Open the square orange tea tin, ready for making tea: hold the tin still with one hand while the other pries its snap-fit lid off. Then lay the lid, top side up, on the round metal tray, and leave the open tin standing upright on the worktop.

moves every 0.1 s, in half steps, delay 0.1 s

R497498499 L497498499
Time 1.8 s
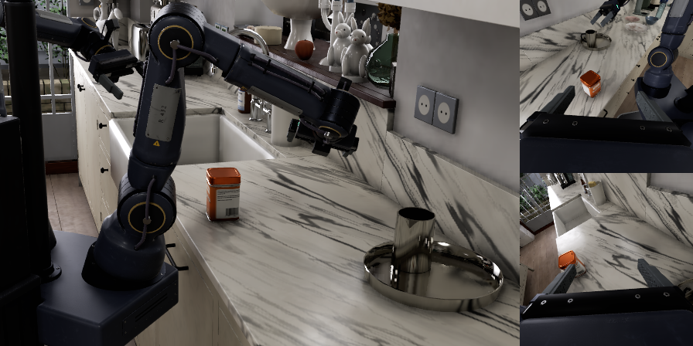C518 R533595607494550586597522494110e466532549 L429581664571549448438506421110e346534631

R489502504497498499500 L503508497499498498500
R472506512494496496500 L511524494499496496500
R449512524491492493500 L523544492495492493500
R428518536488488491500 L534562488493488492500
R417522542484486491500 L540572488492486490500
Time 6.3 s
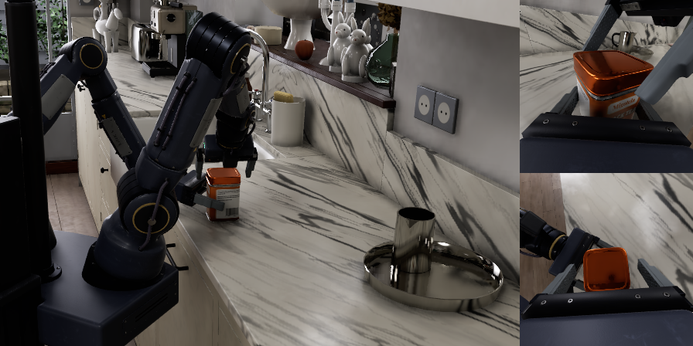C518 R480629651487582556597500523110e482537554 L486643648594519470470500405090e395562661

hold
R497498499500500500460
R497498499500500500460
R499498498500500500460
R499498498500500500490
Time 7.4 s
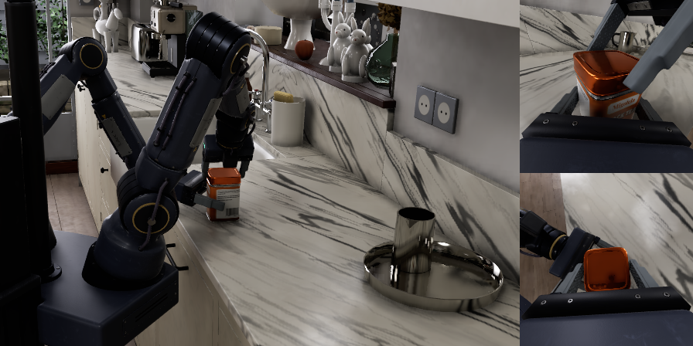C518 R480629651487582556597500523081e482537554 L486643648594519470470500405089e395563661

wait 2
R499498498500500500500 L497502499
R499496498499500503500 L497504499
R499492498498500505500 L497506499
R497490499497500510500
R497488499498500511500
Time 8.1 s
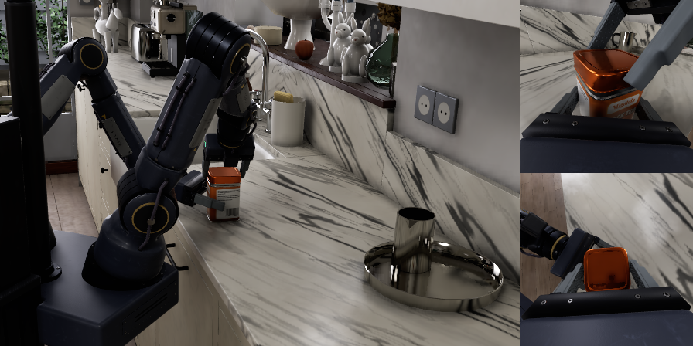C518 R480628651485582555597502523081e482537554 L486643648594519470470500405089e395563661

R497484499498500511500
R499480498499500509500
R497476499500500506500
R497472499499500498500 L497504499
R497470499501500491500 L497502499
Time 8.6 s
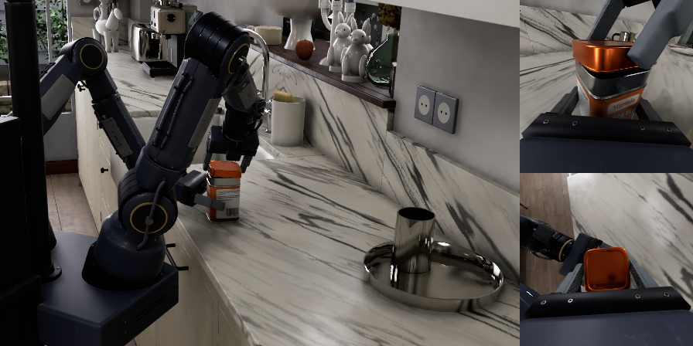C518 R480624651478581554597511523081e481536553 L486643648594519470470500405089e395563661

R497472499503500484500
R497476499505500483500 L497500499
R497486499504498488500
hold
R497498499500500500500
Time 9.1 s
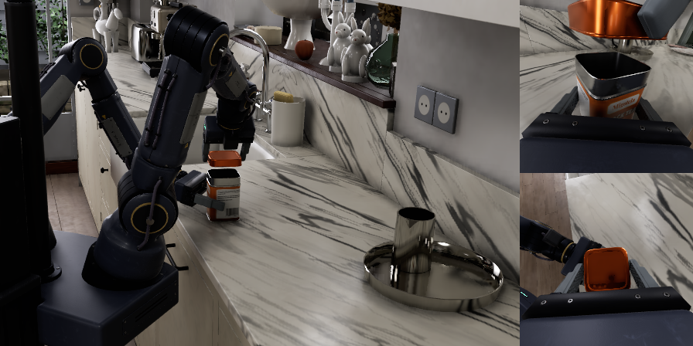C518 R480618651487582556597500523081e473534550 L486643648594519470470500405089e395563661

hold
hold
R514496486500504500500 L497500499502500499520
R534492471500510500500
R556486453500514500500
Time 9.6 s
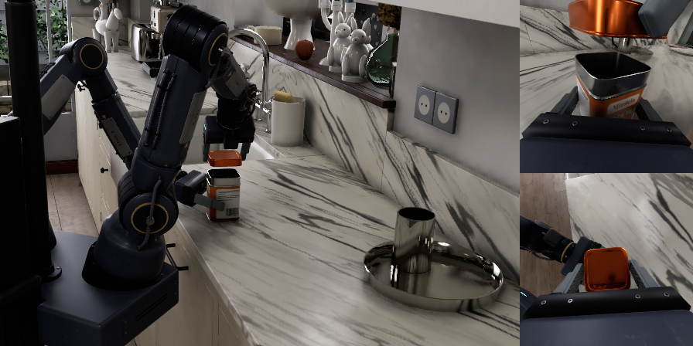C518 R481617650487582556598500522081e472533550 L486643648594519470470500405089e395563661

R571482441500518500500
R581480435500522500500e439490496 L497498499500500500500
R584480432499524498500
R588480431499524498500
R586480432500522500500 L496498499
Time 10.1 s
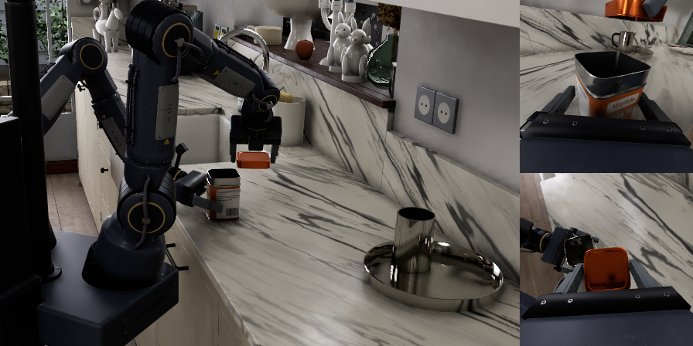C518 R500613636497582558600500505081e456531548 L485644648594519470470500405109e395563661

R586482432498522501500 L480494505
R584484432499524498500 L458488513
R584486430499524498500 L429482521
R585488430500524500500 L411472525e441466500
R584490432500522500500 L410456527
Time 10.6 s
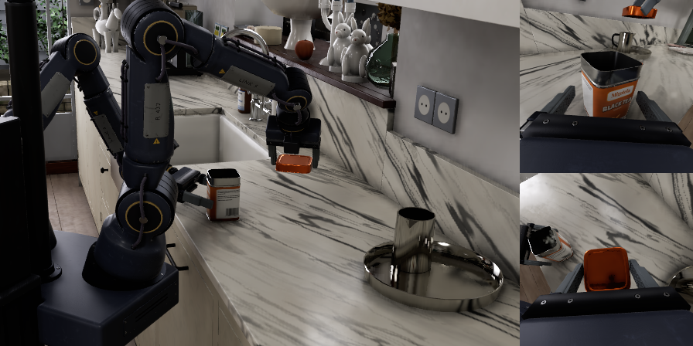C518 R524609617509582557599500484081e455530550 L477641650594519471470500405109e389560662

R587492429499522498500 L416444525
R584494430499522498500 L436450516
R587496429500524500500 L457464511
R588496431500524500500 L480482505
R586498432500522500500
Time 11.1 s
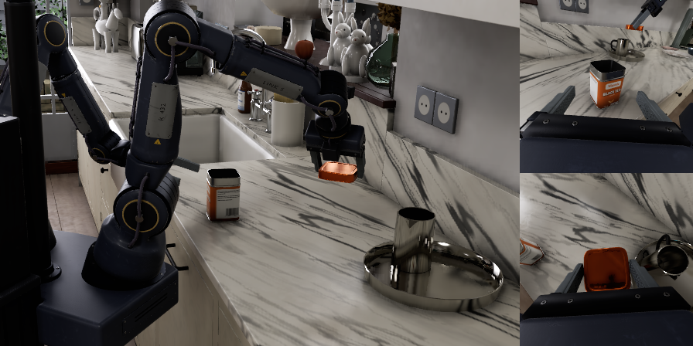C518 R547607599520582554593500464081e464531551 L459630656594519471470500405109e372549658

R585500430499522498500
R585502428499524498500
R582506431499524498500
R583514428500524500500 L497498499
R582524431500522500500
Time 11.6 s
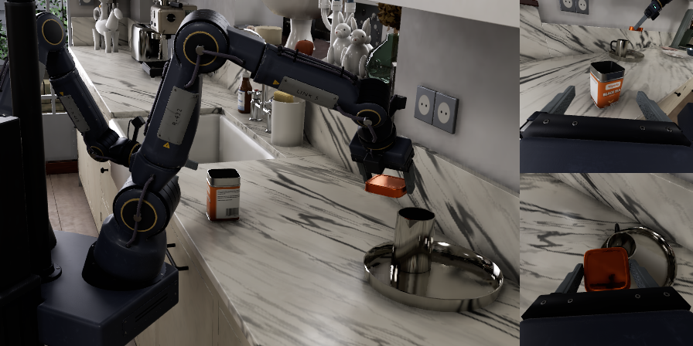C518 R570608581531582548584500445081e478535551 L458630656594519470470500405109e371549658

R580536434499522498500
R571554441499524498500e560536483
R557570452499522498500
R537586466
R517598483
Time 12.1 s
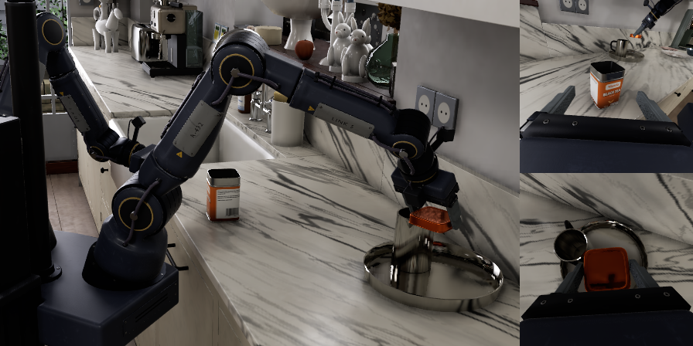C518 R590620564540582541571500430081e494544548 L458630656594519470470500405109e371549658

R504600494
R497594499
R496576499
R496562499
R496540499
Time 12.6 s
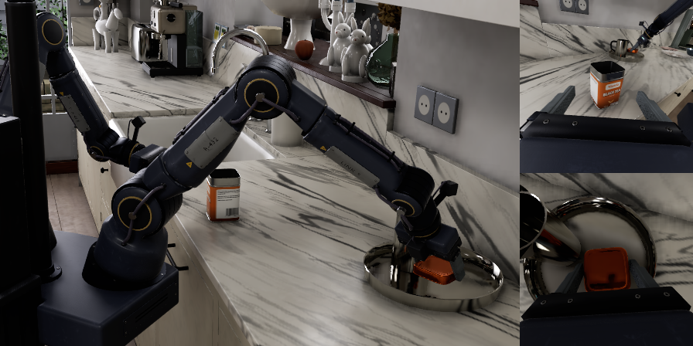C518 R593645562541582540570500429081e504553544 L458630656594519470470500405109e371549658

R497524499
R497514499
R497510499
R497502499500502500500
R497502499
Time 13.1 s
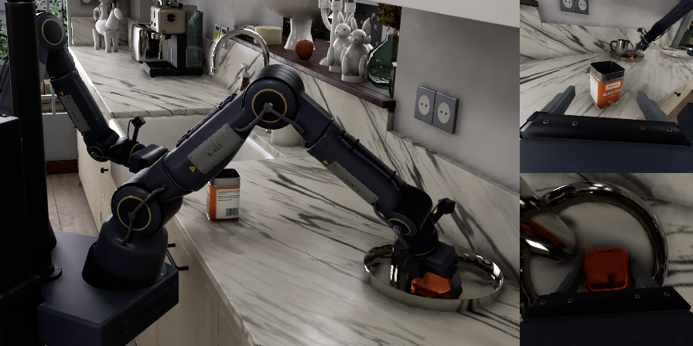C518 R593652562541582540570500429081e507556543 L458630656594519470470500405109e371549658

hold
hold
R497502499500500500513
hold
hold
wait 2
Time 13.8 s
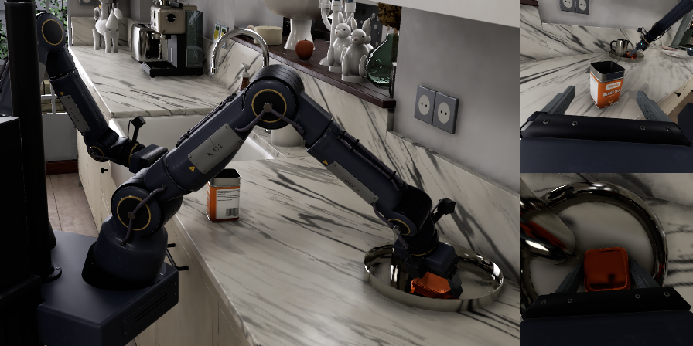C518 R593653562541582540570500428087e507556543 L458630656594519470470500405109e371549658

hold
R497488497
R494470496
R485442488
R472418476
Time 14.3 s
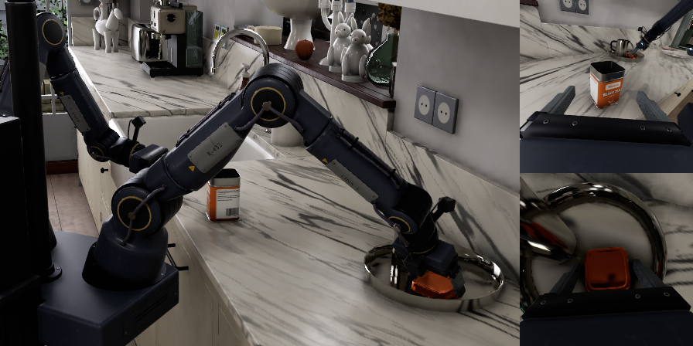C518 R593650562541582540570500428094e506555544 L458630656594519470470500405109e371549658

R461408463
R450412454
R452426455
R465448466
R478470480
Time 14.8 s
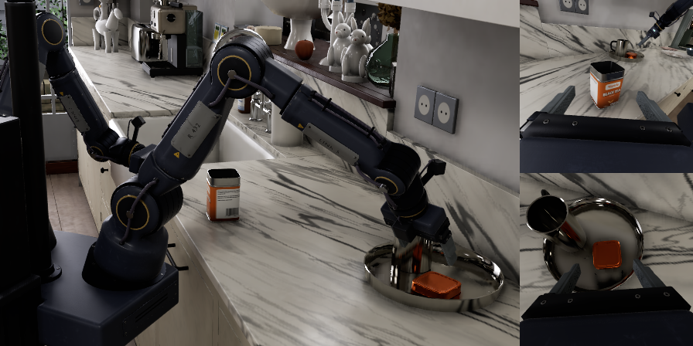C518 R583629553541582540570500428094e492543546 L458630656594519470470500405109e371549658

R488486491
hold
R497498499
hold
hold
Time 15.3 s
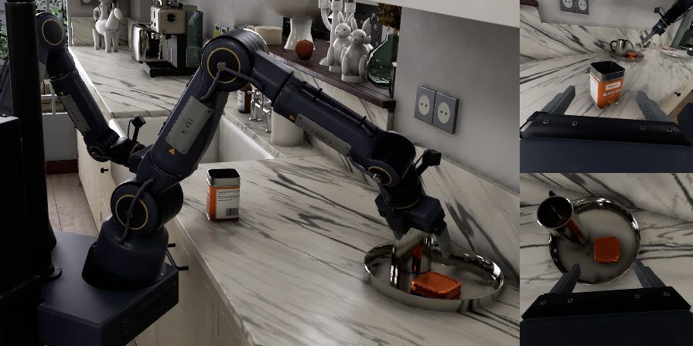C518 R580625550541582540570500428094e489541546 L458630656594519470470500405109e371549658

hold
hold
hold
hold
hold
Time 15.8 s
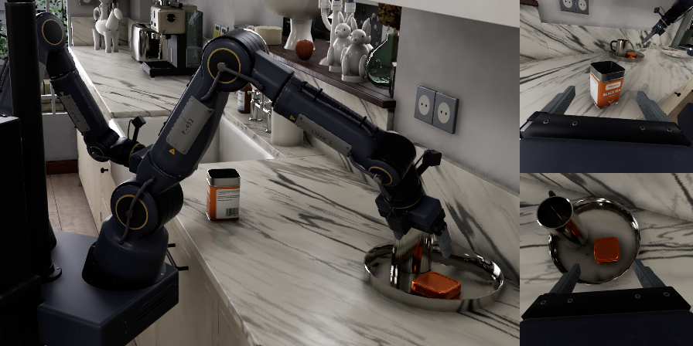C518 R580625550541582540570500428094e489541546 L458630656594519470470500405109e371549658

hold
hold
hold
hold
hold
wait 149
done
